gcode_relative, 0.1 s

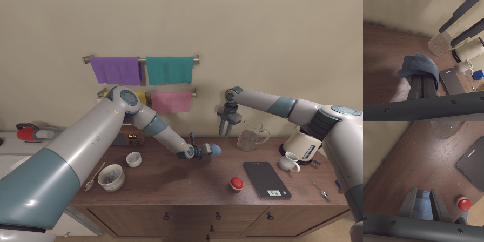R 708 -261 304, 0 0 -100, -84 -54 0, 35. L 648 -203 220, 46 -72 -52, -26 -67 70, 3. Base. Head 0 35. Camera 145 -2 802, 82 0 -58, 0 -100 0

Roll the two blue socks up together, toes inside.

T1 G91 G1 X0.2 Y0.5 Z-0.2 A-0.2 B0.0 C0.0 S34.6
T2 G91 G1 X0.2 Y0.1 Z-0.7 A-0.5 B0.6 C0.3 S4.6
